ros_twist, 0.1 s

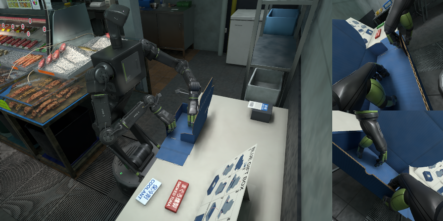R 372 -77 39, 0 0 -100, 99 12 0, 4, tips 15 39 123, 21 60 125, 4 57 124, -12 55 122, -28 56 109. L 452 54 19, -3 -3 -100, -39 92 -1, 61, tips 15 -11 125, 21 -83 125, 4 -90 127, -13 -84 121, -27 -86 109. Base. Camera 849 -871 870, -42 68 -60, 88 48 -7

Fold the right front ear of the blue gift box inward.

right_twist: {linear: {x: -0.006, y: 0.000, z: 0.001}, angular: {x: 0.02, y: 0.02, z: -0.03}}
right_gripper: {position: 0.000}
right_thumb: {thumb_x: 0.000, thumb_y: 0.000, thumb_z: 0.000}
right_index: {index_x: 0.000, index_y: 0.000, index_z: 0.000}
right_middle: {middle_x: 0.000, middle_y: 0.000, middle_z: 0.000}
right_ring: {ring_x: 0.000, ring_y: 0.000, ring_z: 0.000}
right_little: {little_x: 0.000, little_y: 0.000, little_z: 0.000}
left_twist: {linear: {x: -0.003, y: 0.002, z: -0.041}, angular: {x: 0.00, y: 0.00, z: 0.00}}
left_gripper: {position: 0.062}
left_thumb: {thumb_x: 0.000, thumb_y: 0.000, thumb_z: 0.000}
left_index: {index_x: 0.000, index_y: 0.000, index_z: 0.000}
left_middle: {middle_x: 0.000, middle_y: 0.011, middle_z: -0.006}
left_ring: {ring_x: 0.000, ring_y: 0.000, ring_z: 0.000}
left_little: {little_x: 0.000, little_y: 0.000, little_z: 0.000}
cmd_vel: {linear: {x: 0.000, y: 0.000}, angular: {z: 0.00}}
